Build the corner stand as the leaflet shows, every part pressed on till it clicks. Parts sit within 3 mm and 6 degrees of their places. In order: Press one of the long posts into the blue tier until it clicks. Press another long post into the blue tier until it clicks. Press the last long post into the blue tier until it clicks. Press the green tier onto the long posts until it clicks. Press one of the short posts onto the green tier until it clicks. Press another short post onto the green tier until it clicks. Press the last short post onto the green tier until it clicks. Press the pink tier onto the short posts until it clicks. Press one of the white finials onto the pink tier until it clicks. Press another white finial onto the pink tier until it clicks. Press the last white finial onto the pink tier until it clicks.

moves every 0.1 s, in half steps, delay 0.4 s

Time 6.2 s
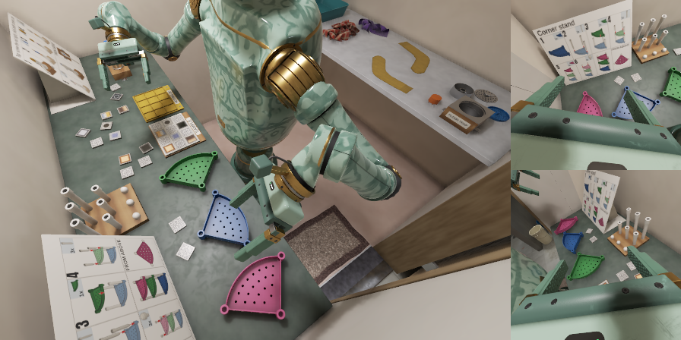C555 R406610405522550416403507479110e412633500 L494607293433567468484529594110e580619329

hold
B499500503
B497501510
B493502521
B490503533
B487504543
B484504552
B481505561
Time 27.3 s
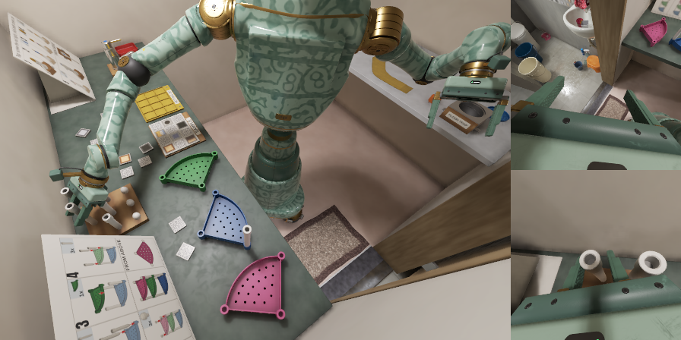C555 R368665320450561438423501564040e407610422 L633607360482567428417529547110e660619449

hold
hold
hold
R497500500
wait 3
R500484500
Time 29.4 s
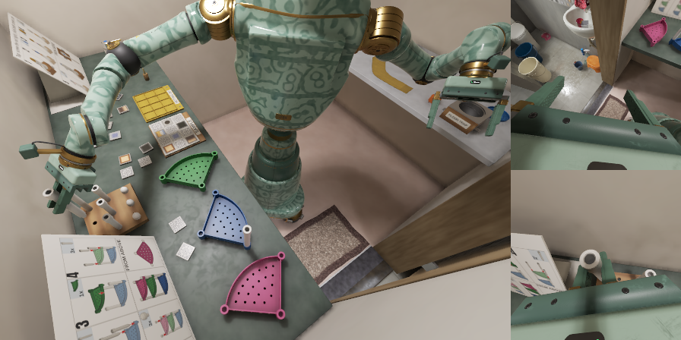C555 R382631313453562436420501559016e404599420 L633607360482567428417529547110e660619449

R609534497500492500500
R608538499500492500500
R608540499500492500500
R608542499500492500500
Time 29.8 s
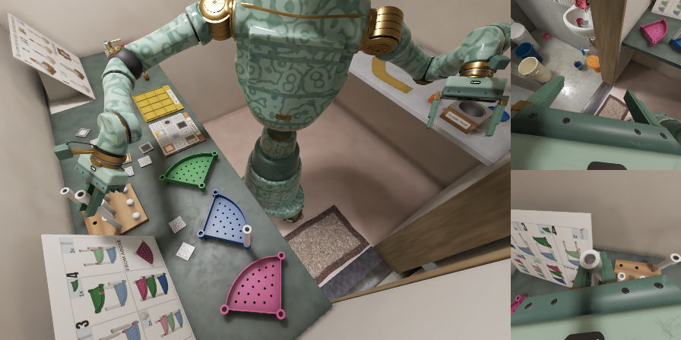C555 R405629310457561434416500555016e407601415 L633607360482567428417529547110e660619449

R607542500500492500500
R607542500501492498500
R599540500501492498500
R587538499498494499500
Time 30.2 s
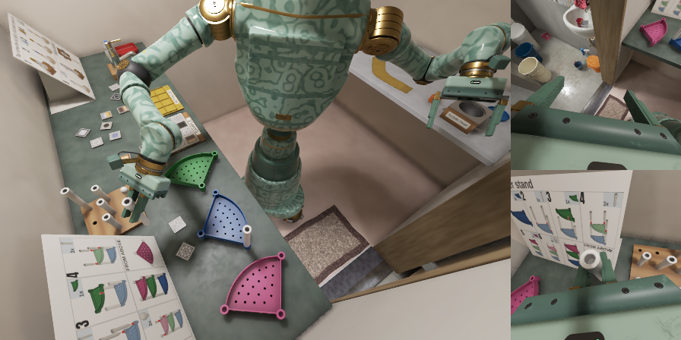C555 R428637309461561432413500550016e413607409 L633607360482567428417529547110e660619449

R561544502
R533544501500498500500
R512528502500498500500
R502512501
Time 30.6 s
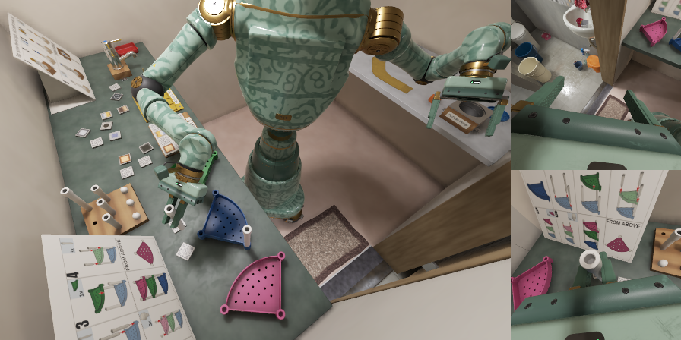C555 R449646309465562430411500545016e422615403 L633607360482567428417529547110e660619449

hold
hold
hold
R499500502
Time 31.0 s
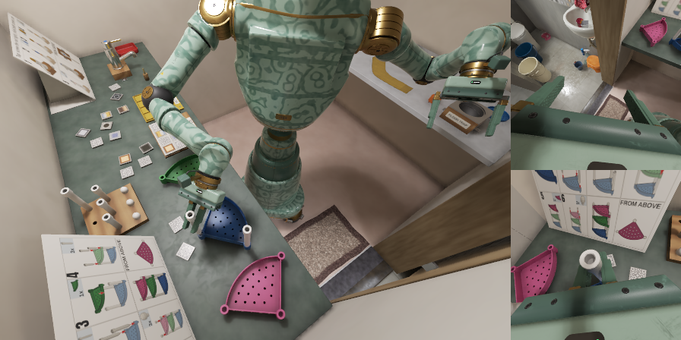C555 R458654308466561429410500543016e427619401 L633607360482567428417529547110e660619449

R500504503
R500510503
R502514501
R500518500
R500520500
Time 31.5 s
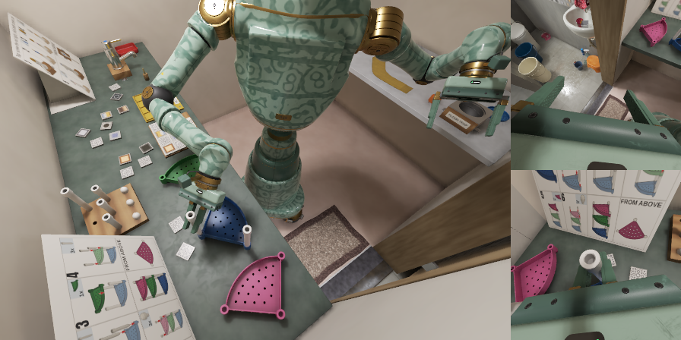C555 R458654309466561429410500543016e427620401 L633607360482567428417529547110e660619449

R499522502
R500522503
R500524503
R500528500
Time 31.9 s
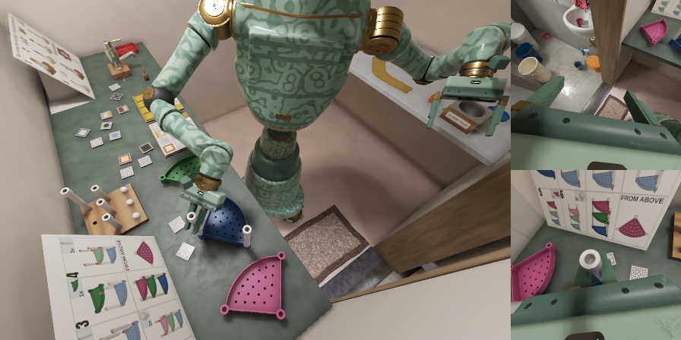C555 R458657309466561429410500543016e428620401 L633607360482567428417529547110e660619449

R500530500
hold
hold
R499516502
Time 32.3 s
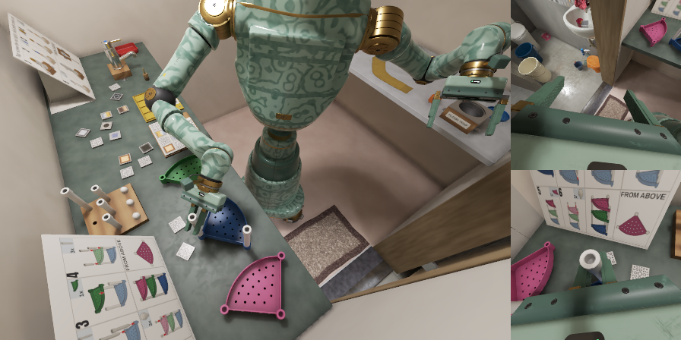C555 R458659309465560428410500543016e428621402 L634607360482567428417529547110e660619449

R499504502
R499502502
R499500502503500500524
hold
R500500500
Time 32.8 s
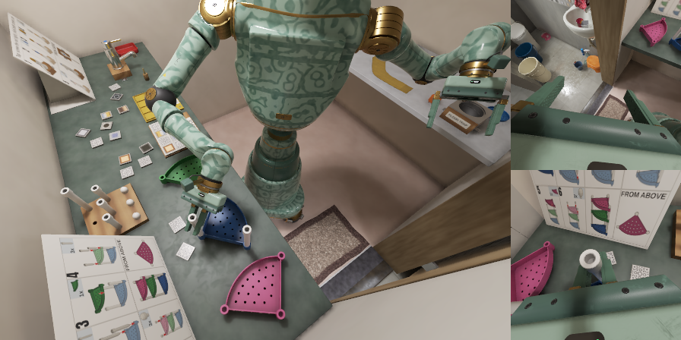C555 R458659309465561428410500543016e428621401 L634607360482567428417529547110e660619449

hold
R502494501
R504472508
R506444518
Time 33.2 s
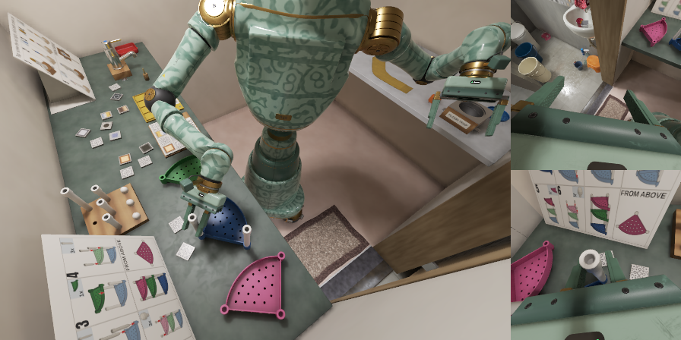C555 R458659309466562429410500543040e428621402 L633607360482567428417529547110e660619449

R508418530
R508406543
R503410565
R495424584
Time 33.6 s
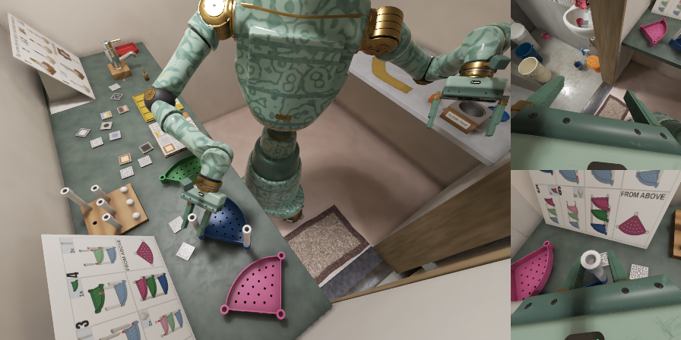C555 R458657309466562429410500543040e428621401 L633607360482567428417529547110e660619449

R474442593500500500500
R454458589
R425482571
R402502551
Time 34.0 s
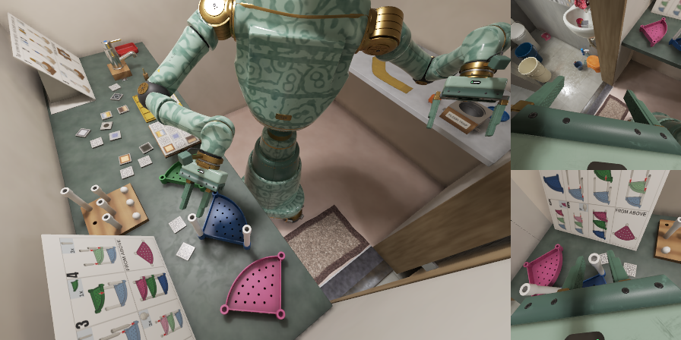C555 R460640318466562429410500543040e424618403 L633607360482567428417529547110e660619449

R389518533
R386524522
R388530513500498500500
R386532509
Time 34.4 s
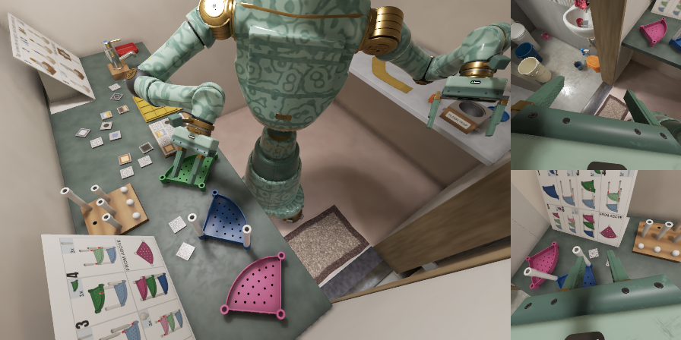C555 R452631336466562429410500543040e412613415 L633607360482567428417529548110e660619449

R388534506
R389534501
R391536500
R389536501
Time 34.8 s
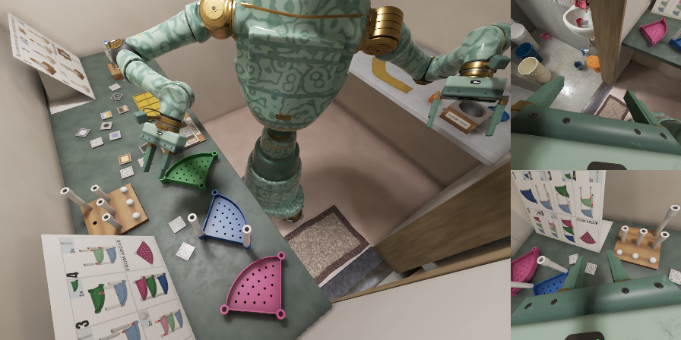C555 R428636341466562429410500543040e400602435 L633607360482567428417529547110e660619449

R389536501
R391536500501498498500
R391536500
R393536500
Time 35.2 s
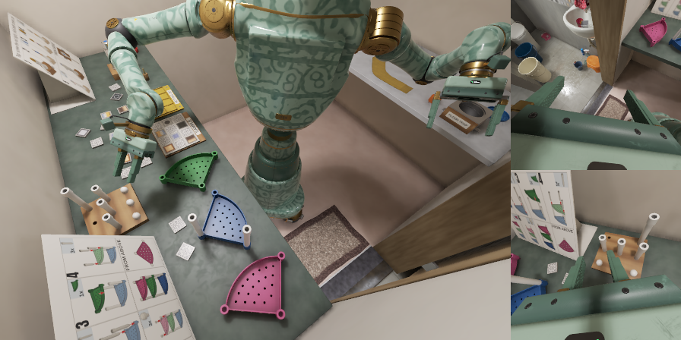C555 R405643341467561428409500542040e397593446 L633607360482567428417529547110e660619449

R405532501
R422526500
R454514498
hold
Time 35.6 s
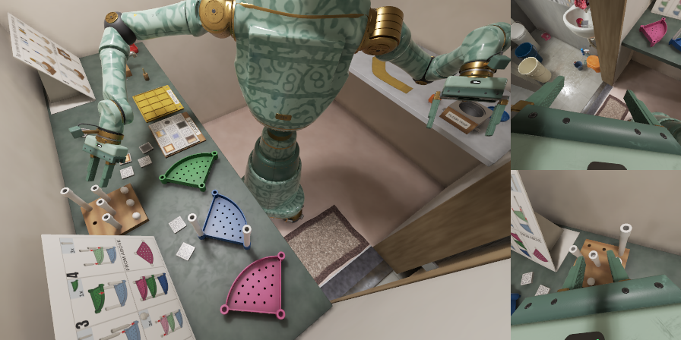C555 R381650342468562428409500541040e396591449 L633607360482567428417529547110e660619449

R500500500
hold
R500502497
R494516482
